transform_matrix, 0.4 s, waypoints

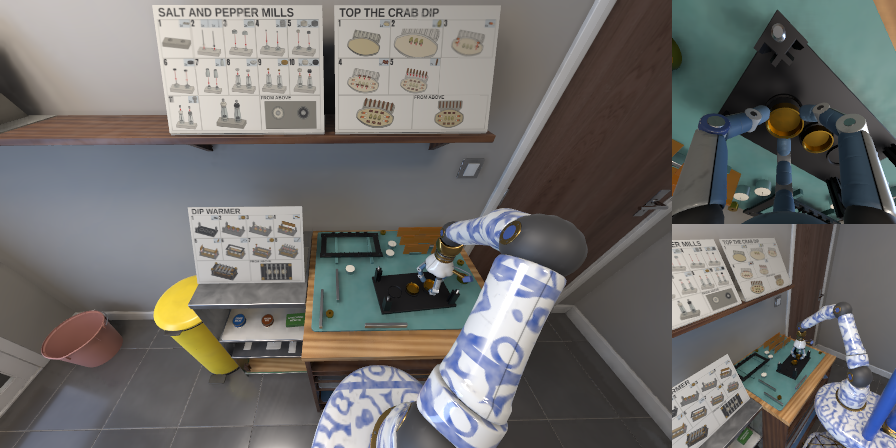R 499 -206 54, 0 -1 -100, -26 97 -1, 39, tips 0 -27 146, 24 14 146, -23 13 146. Base. Camera 25 150 755, 76 -1 -65, -2 -100 0
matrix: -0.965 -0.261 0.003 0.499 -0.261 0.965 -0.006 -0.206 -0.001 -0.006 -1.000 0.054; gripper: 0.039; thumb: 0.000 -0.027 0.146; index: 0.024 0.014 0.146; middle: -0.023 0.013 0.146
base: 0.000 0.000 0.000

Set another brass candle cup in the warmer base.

matrix: -0.965 -0.261 0.003 0.499 -0.261 0.965 -0.005 -0.208 -0.001 -0.006 -1.000 0.043; gripper: 0.024; thumb: 0.000 -0.017 0.142; index: 0.011 0.007 0.141; middle: -0.011 0.006 0.140
